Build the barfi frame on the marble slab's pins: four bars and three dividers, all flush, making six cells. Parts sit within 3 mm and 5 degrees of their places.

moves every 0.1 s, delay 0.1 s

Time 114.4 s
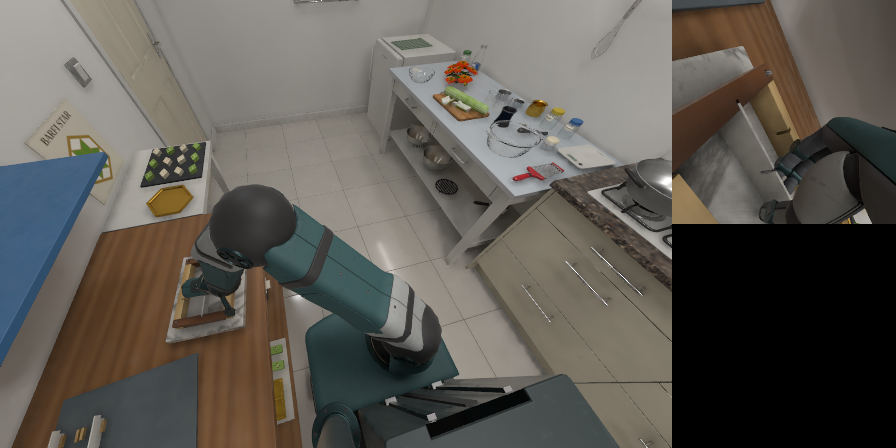C554 R397677317484590540402490482015t515532625i524562626m507562625e477555292

R500485500
R501478500
R501475500
R500481500
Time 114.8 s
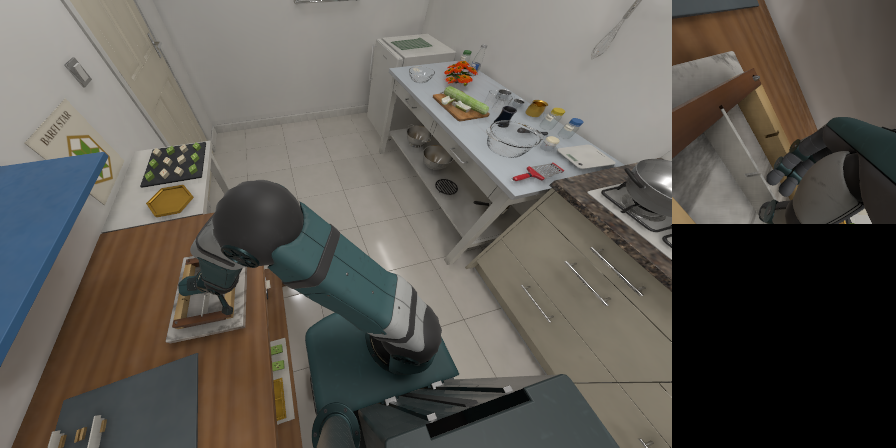C554 R397672317484590540402490482015t515532625i524562626m507562625e480552291

R500491500
hold
R500500500
hold
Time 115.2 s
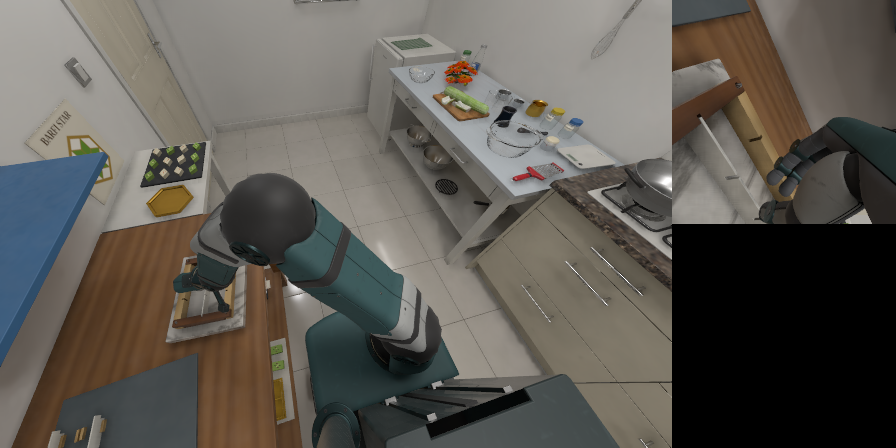C554 R397667317484590540402490482015t515532625i524562626m507562625e483549290

R497500494499499500500t500501500i500499500m500499501
R491500482498498500500
R484499467496497500500m500499500
R478499454494496500500
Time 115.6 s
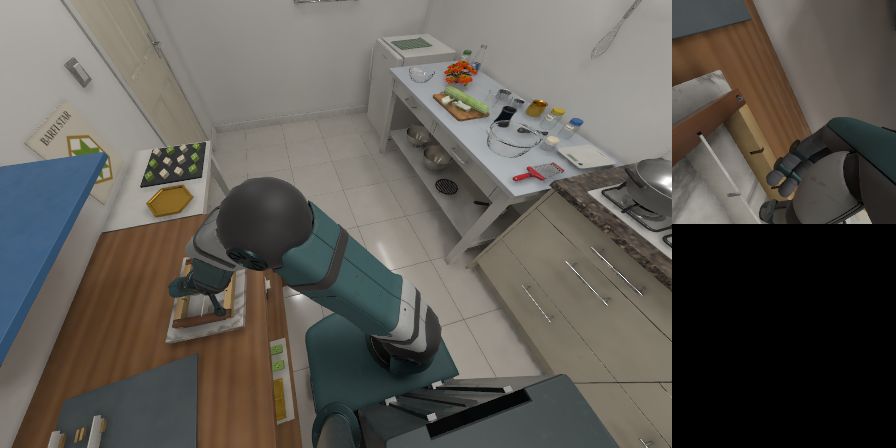C554 R395667312483591538402490480014t515532625i524561626m507561626e482549288

R475499446494495500500
R473499442493495500500
R472499440493495499500
R472498439493495499500
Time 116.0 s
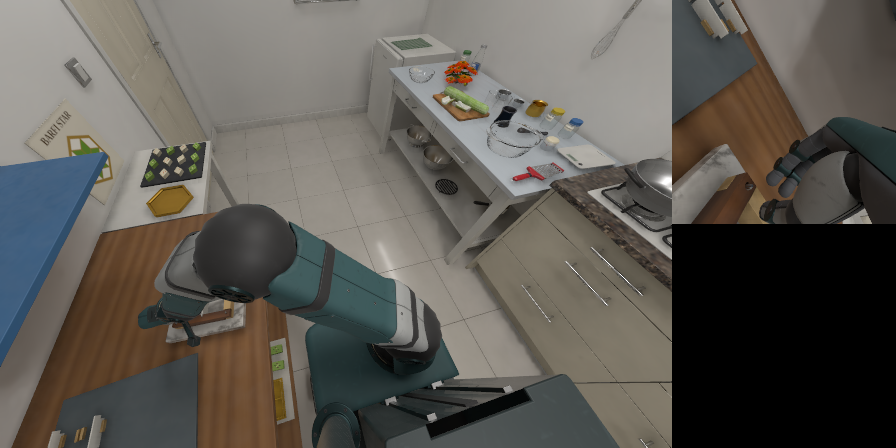C554 R384666289481594528404488475013t515533625i524561626m507561625e478552281

R472499439493496499500
R472498439493496499500
R472499439493496499500
R472499439493497499500
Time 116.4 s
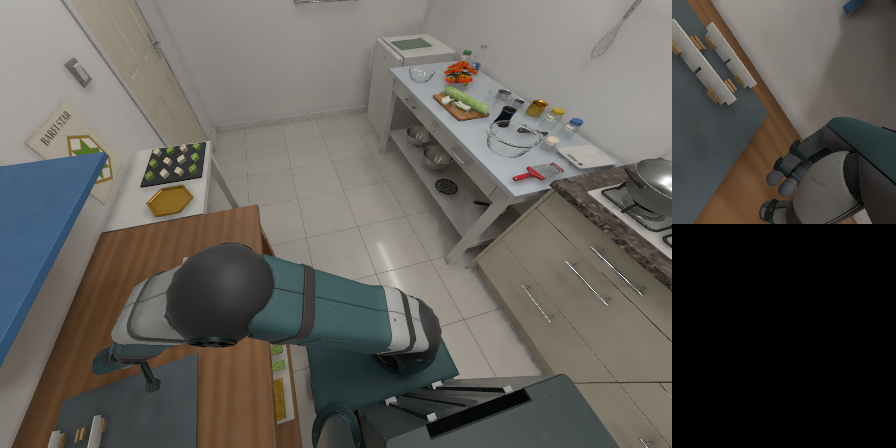C554 R372666264482597518405488470013t515533625i524561626m507561625e473557272

R473499439493497499500
R475499439493498498500
R478500442494498498500
R481503448494499499500
